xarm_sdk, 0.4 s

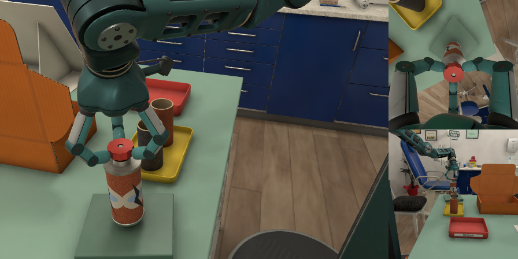R 272 482 1018, 0 0 -100, -78 62 0, 37, tips 0 -26 136, 24 14 137, -23 13 136. Base. Camera -33 720 1320, 48 -67 -56, -80 -60 4
arm.set_servo_cartesian([271.6, 481.8, 1017.5, 180.0, 0.0, -128.5])
arm.set_gripper_position(212)
arm.move_thumb(0.0, -26.2, 136.5)
arm.move_index(23.8, 13.7, 136.6)
arm.move_middle(-22.9, 13.2, 135.7)
base.move(0.0, 0.0, 0.0)

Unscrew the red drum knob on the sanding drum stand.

arm.set_servo_cartesian([270.5, 481.9, 1018.2, 179.9, -0.2, -95.1])
arm.set_gripper_position(110)
arm.move_thumb(0.0, -21.5, 133.7)
arm.move_index(16.0, 9.9, 131.9)
arm.move_middle(-16.2, 9.8, 132.6)
base.move(-0.1, 0.0, 0.0)
